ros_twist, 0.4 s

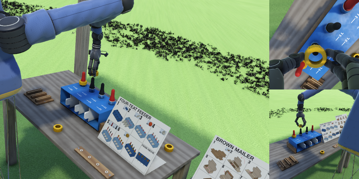R 805 -101 302, 0 0 -100, -92 -39 0, 47, tips 0 -33 176, 15 37 178, -15 35 178. Base. Camera -664 -1280 1093, 79 45 -43, 55 -83 14

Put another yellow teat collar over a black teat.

twist: {linear: {x: -0.012, y: 0.003, z: -0.018}, angular: {x: 0.00, y: 0.00, z: 0.12}}
gripper: {position: 0.032}
thumb: {thumb_x: 0.000, thumb_y: 0.000, thumb_z: 0.000}
index: {index_x: 0.000, index_y: 0.000, index_z: 0.000}
middle: {middle_x: 0.000, middle_y: 0.000, middle_z: 0.000}
cmd_vel: {linear: {x: 0.000, y: 0.000}, angular: {z: 0.000}}
